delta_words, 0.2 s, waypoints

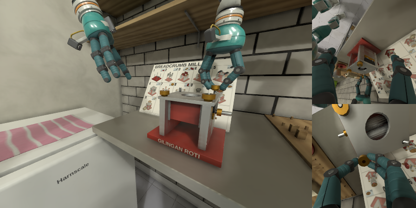R 181 20 317, -3 100 4, -60 -5 80, 18, tips 0 -20 145, 12 15 146, -12 15 146. L -98 -9 304, 42 91 0, -1 0 100, 126, tips 0 75 146, 12 -74 146, -12 -74 147. Base. Head -20 14. Camera 187, 0 24 97, 100 0 0

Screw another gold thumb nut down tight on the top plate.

R down 5 close 15t500510497i500492497m500493498 L right 0t500500500i500500500m500500500 B500500500
